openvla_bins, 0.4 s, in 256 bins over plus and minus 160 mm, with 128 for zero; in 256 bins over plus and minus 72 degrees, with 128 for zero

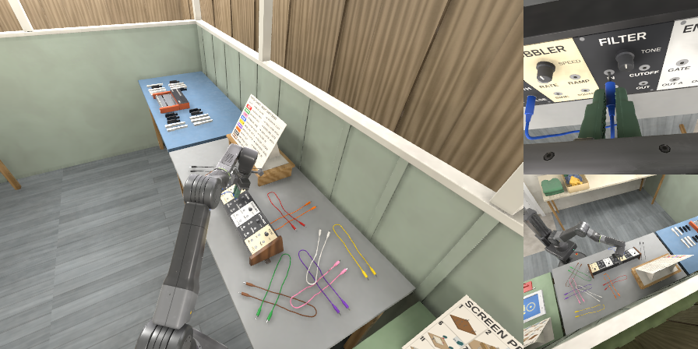R -127 98 1258, -32 78 54, 39 63 -67, 10. Base. Camera 1012, 2 -76 -65

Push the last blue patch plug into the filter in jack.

130 133 134 128 128 128 0 128 128 128
